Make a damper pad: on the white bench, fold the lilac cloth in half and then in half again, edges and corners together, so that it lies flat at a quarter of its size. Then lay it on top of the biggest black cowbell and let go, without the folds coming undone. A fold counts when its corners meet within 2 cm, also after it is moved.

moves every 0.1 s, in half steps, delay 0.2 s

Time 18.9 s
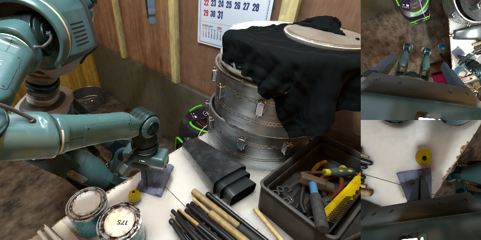C534 R472632351495600502403494524002e429545300 L474539444500600500519500402110e450495515

hold
hold
hold
R500494500497502495500
R500488500496506489500
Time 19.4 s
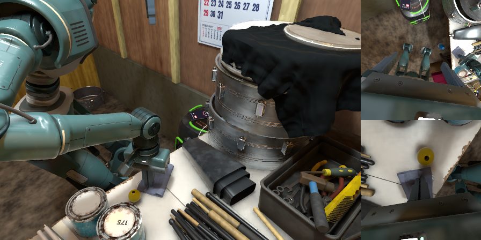C534 R473632351495600502403494524002e429545300 L474539444500600500519500402110e450495515

R497484502494508481500
R493484504494508476500
R490492506495506478500
R490502506496504484500
R493506504498502492500
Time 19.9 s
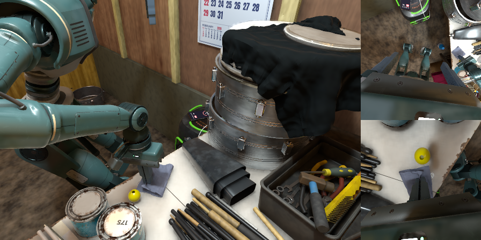C534 R472628351509600497405510529002e429538299 L474539444500600500519500402110e450495515

hold
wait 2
R498500501
R495500503
hold
hold
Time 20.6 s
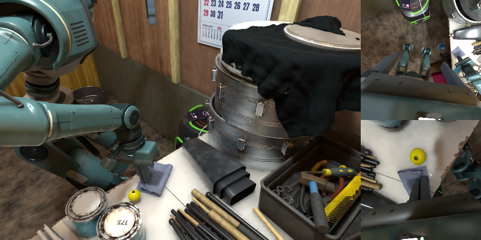C534 R471629352514599496406515531002e428537299 L474539444500600500519500402110e450495515

hold
R500500500500500500522
hold
hold
hold
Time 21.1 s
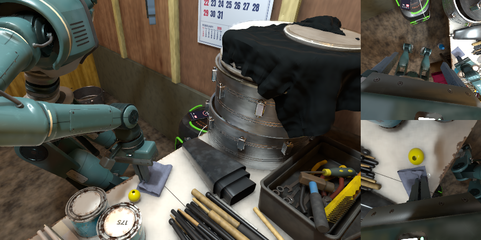C534 R470629352514599496406515531008e428537299 L474539444500600500519500402110e450495515

hold
hold
R497498499
R490496503500494500500
R482494505498482501500
R481488506497464504500
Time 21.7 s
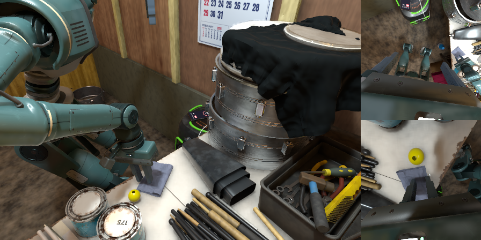C534 R470629352514599496406515531024e428537299 L474539444500600500519500402110e450495515

R484482504497448506500
R491478505497440506500
R500476500497438506500
R507478496498440508500
R511480491498440508500
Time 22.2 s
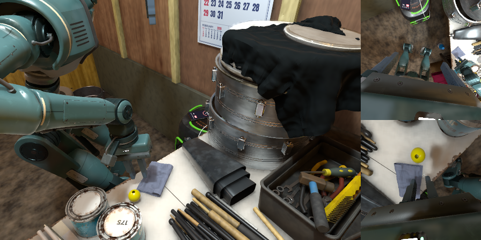C534 R466625353512599498401512495024e429530299 L474539444500600500519500402110e450495515

R513486486497438506500
R514494483497438506500
R514500481497440506500
R516502480497440506500
R513500479497438506500
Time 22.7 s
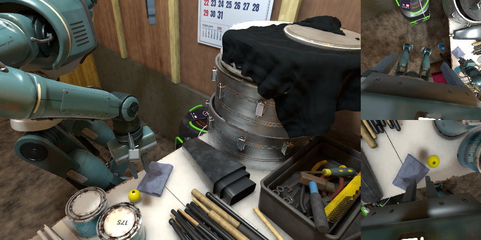C534 R468621351506600501418506443024e429524299 L474539444500600500519500402110e450495515

R513502482497442506500
R514502481496454505500
R511502482497466504500
R508500489499482503500
R503500496
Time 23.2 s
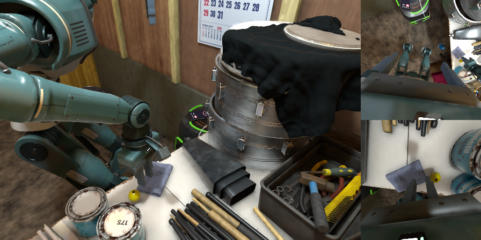C534 R472622345501600500457501410024e429524299 L474539444500600500519500402110e450495515

hold
hold
R500508500500498500500
R502518499
R503532496500496500500
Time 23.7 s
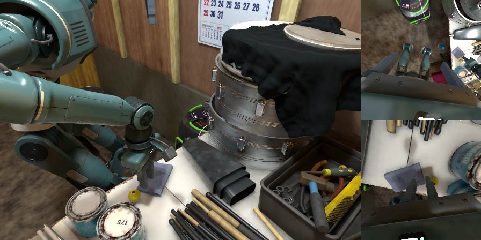C534 R473622344500600500464500407024e429525299 L474539444500600500519500402110e450495515

R503540496500494500500
R501536497
R501528497
R502520499
R502516499
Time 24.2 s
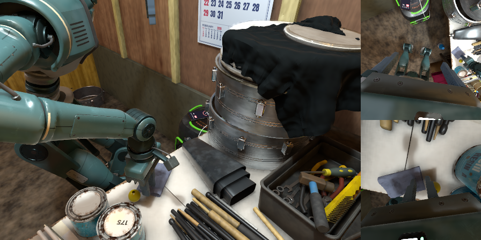C534 R474629343500600500468500405024e429534299 L474539444500600500519500402110e450495515

R500508500
hold
hold
R501504502500500500492
R500504504
R500502504500500500492
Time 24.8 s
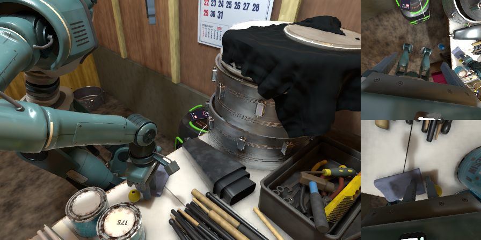C534 R474632343500600500468500405024e429537299 L474539444500600500519500402110e450495515

R499502503500500500493
R500504504
R500502504500500500497
R501502506
R503504505498500501497
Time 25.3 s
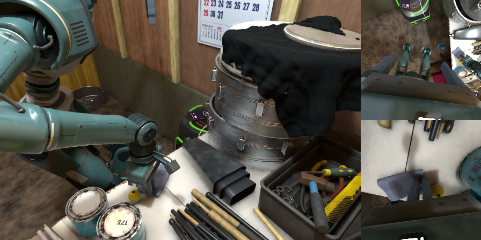C534 R474632344500600501468501405009e429538299 L474539444500600500519500402110e450495515

R501504506
hold
R500504504
hold
hold
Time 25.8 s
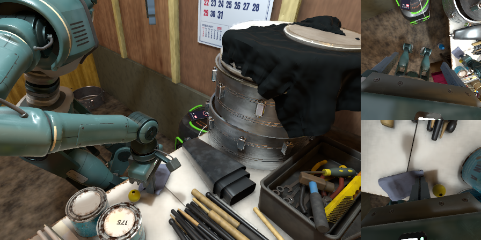C534 R475632346500600500468500405002e428540299 L474539444500600500519500402110e450495515

hold
R500496504498500501500
R502486508494500501500
R504470516484498504500
R505456522475496509500e514574517
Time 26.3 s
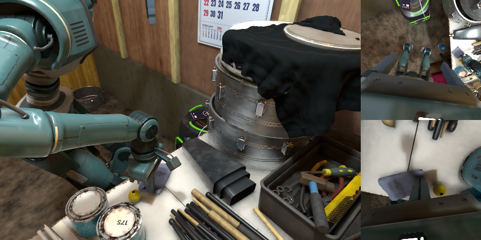C534 R475631346500600498468498405002e428541299 L474539444500600500519500402110e450495515

R508452530470496512500e529598532
R511456535469498510500e547600547
R512470542475498509500e555584554
R513486543482498505500e555556549
R511500535490498503500e540530535
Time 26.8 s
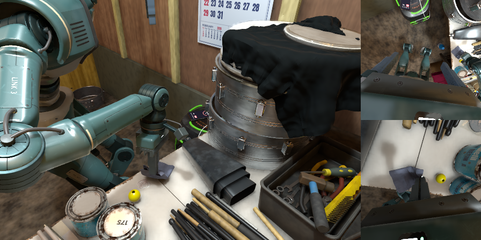C534 R477621353494597478472477407002e434560306 L474539444500600500519500402110e450495515

R507508521e522512520
R503506510e509504509
Re503500501
hold
hold
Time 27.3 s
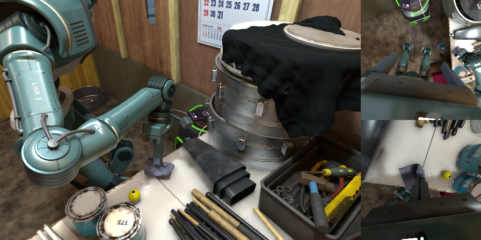C534 R480620360492595470474469409002e443569314 L474539444500600500519500402110e450495515

R501506506
R506512515500502500500e513506511
R510516522e522504515
R511518524e526502518
R510522526501502502500e524504519
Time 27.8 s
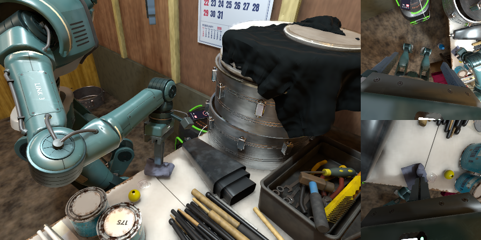C534 R480622362492595470473469409002e444569314 L474539444500600500519500402110e450495515

R511524524e524502519
R509522520e519500514
R507518512e515498510
R504510507500500500500
hold
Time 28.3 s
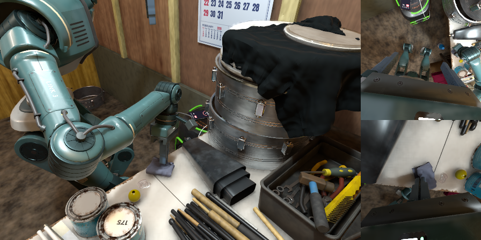C534 R483628368490595470472469409002e451570319 L474539444500600500519500402110e450495515

hold
hold
R500500500500500500529
hold
hold
hold
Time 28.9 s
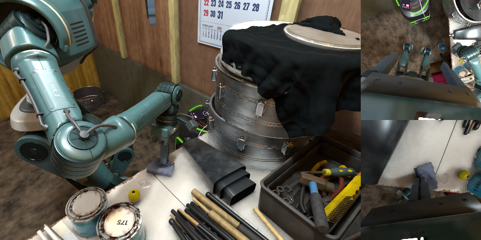C534 R483628369491595470472469409008e452570320 L474539444500600500519500402110e450495515

hold
hold
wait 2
R500496500
R500488504502500499500
R501474502510500497500
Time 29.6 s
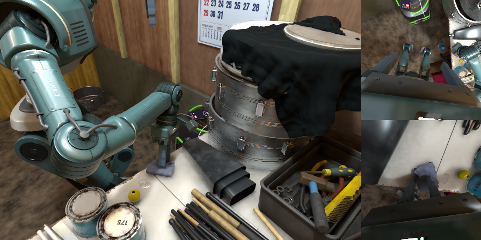C534 R483628369490595470472469409031e452570320 L474539444500600500519500402110e450495515

R498462497523496492500
R492466482533494489500
R485484460535494489500
R484496454529496491500
R489500465519498494500
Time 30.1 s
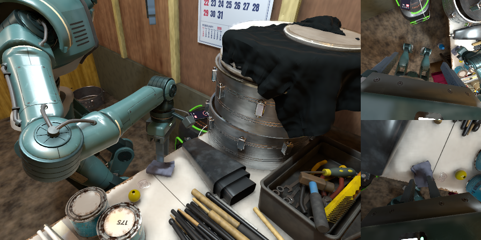C534 R482621367497599488473487404031e446562312 L474539444500600500519500402110e450495515

R495500482510498497500
hold
hold
hold
R499508498
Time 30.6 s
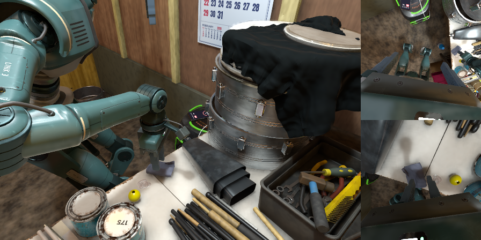C534 R480621360500600500475500403031e435548302 L474539444500600500519500402110e450495515

R497520499503498501500
R497534499506494499500
R497540499508492498500
R497536499
R498528501
R498520501
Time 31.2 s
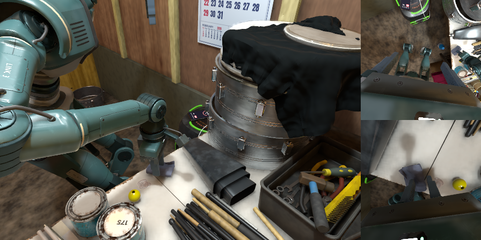C534 R479628360501600504478504402031e435549302 L474539444500600500519500402110e450495515

R499514498
R500510500
hold
hold
R501508502500500500492
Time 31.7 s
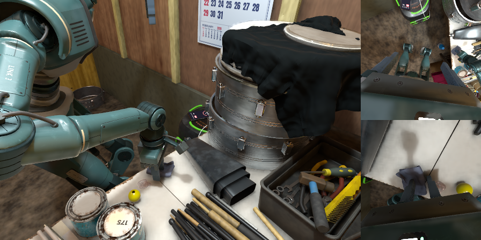C534 R479632361501600505479505402031e435551303 L474539444500600500519500402110e450495515

R500506504
R501506506500500500492
R502506503498500501492
R500506504
R500506504498500501493
R500506504
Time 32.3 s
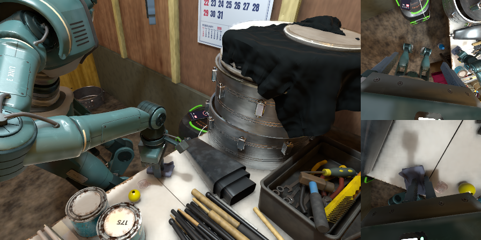C534 R479632362501600505479506402016e435552303 L474539444500600500519500402110e450495515

R501506502498500501497
R500508504
R501508506498502501497
hold
R499508503501500502500
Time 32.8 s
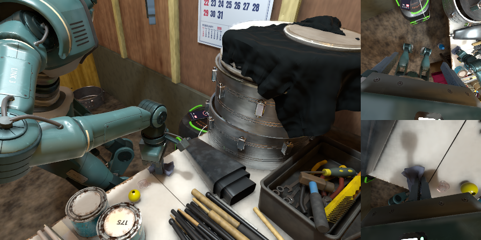C534 R480632363501600505479505402005e436553303 L474539444500600500519500402110e450495515

hold
hold
R501496502494500501500
R505482502492502502500
R514456501510510497500
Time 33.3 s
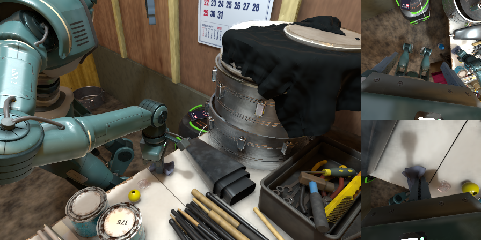C534 R480632364501600505479505402004e436554304 L474539444500600500519500402110e450495515

R521432500529520491500
R525418500544530485500
R533410502551538481500
R548414500546540476500
R564426499541542475500
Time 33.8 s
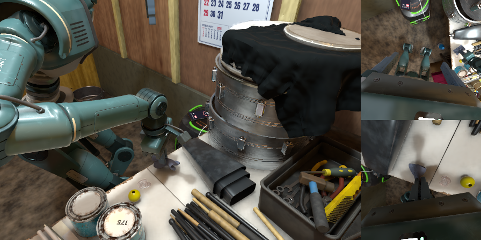C534 R484619364507598520467521408004e432541300 L474539444500600500519500402110e450495515

R578450500533542477500
R590470498525542479500
R596490499518542483500
R594504500513540486500
R589508499507534492500
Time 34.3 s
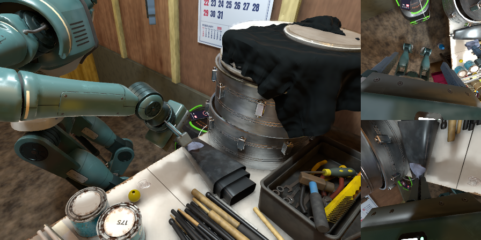C534 R501603364538582542445557439004e426527298 L474539444500600500519500402110e450495515

R579508497503526496500
R558506497
R537504500
R516502500500502500500
R504502500500502500500
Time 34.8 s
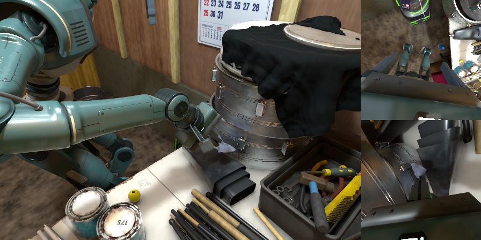C534 R523604364554577535435564459004e434544301 L474539444500600500519500402110e450495515

R500500500
hold
hold
hold
R500510500
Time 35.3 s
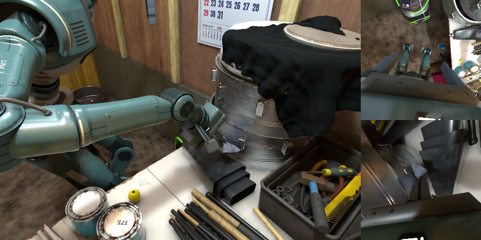C534 R525604364554577534435564459004e435546302 L474539444500600500519500402110e450495515

R499520498
R490530494
R481534490
R476534486
R475532484
R479526487
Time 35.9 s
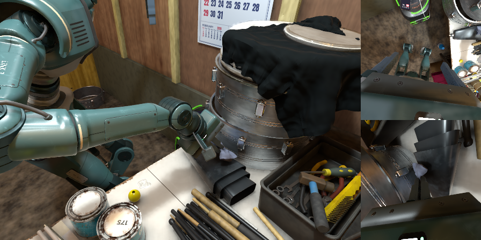C534 R523610363554577534435564459004e434547302 L474539444500600500519500402110e450495515

R484520488
R492510493
hold
R500500500
hold
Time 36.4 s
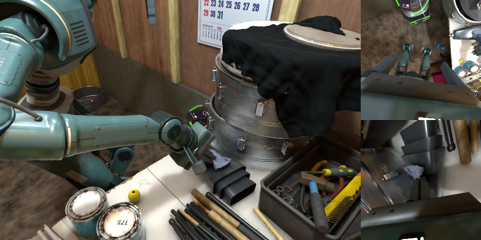C534 R518616360554577535435564459004e432544300 L474539444500600500519500402110e450495515

R500500500500500500514
hold
hold
hold
hold
R496494497
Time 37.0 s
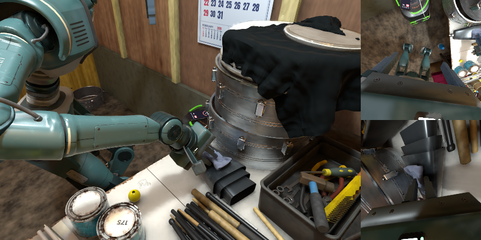C534 R518616360554577535435564459018e432544300 L474539444500600500519500402110e450495515

R490488494
R483480491498500501500
R478472489496500505500
R475460484490500515500
R471452482486500524500
R467448482483500528500
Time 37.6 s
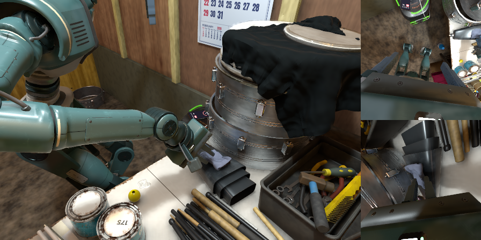C534 R515612358553578533434563458018e430538299 L474539444500600500519500402110e450495515

R468452484483498528500
R474464487488498520500
R484478493494500510500
R494490497497500504500
R499496498498500501500
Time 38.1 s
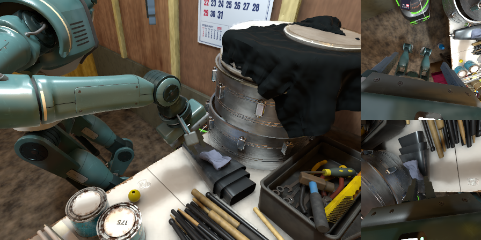C534 R507600353535591522423541451018e428532299 L474539444500600500519500402110e450495515

hold
hold
hold
hold
hold
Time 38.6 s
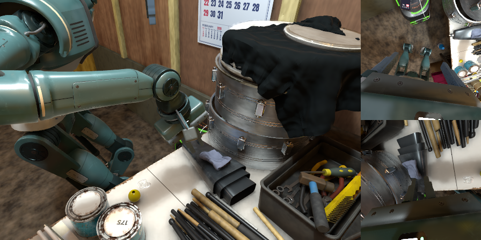C534 R507598352533592520422539450018e428531299 L474539444500600500519500402110e450495515

hold
hold
hold
hold
